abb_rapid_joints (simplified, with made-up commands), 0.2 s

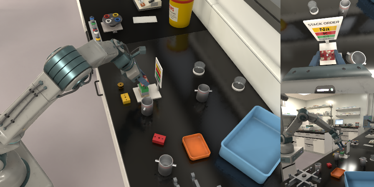R joints 29 46 50 98 -84 47 -89, 702 -1 92, 51 -23 -83, -44 -90 -2, 45. Torso joints 500. Camera 95 -659 937, 46 52 -72, 74 -67 -1
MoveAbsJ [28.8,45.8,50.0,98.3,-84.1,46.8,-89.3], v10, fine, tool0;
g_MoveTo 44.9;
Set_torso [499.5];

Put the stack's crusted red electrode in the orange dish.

MoveAbsJ [30.7,43.8,53.3,96.9,-80.2,49.2,-93.7], v200, fine, tool0;
g_MoveTo 34.9;
